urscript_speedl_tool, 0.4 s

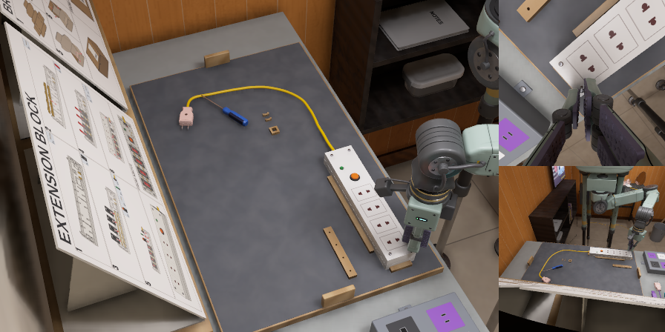R 269 1048 712, 0 100 0, 33 0 94, 4. Base. Camera 1124, -2 76 65, 100 2 0

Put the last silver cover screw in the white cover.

speedl(in_tool([0.002, 0.010, 0.008, 0.00, 0.00, -1.26]), a=5)
rq_move(255)
set_base([0.000, 0.000, 0.000])
